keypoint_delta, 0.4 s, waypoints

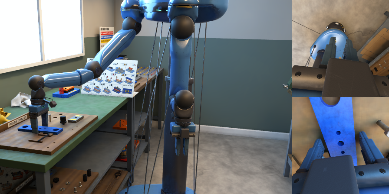R -505 492 1290, 0 100 0, 20 0 98, 76. L 155 498 1062, 0 100 -1, -99 0 -10, 21. Base. Camera 1376, 0 24 97, 100 -2 0

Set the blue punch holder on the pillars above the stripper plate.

R500500500511501555488501444 L500500500 B500500500
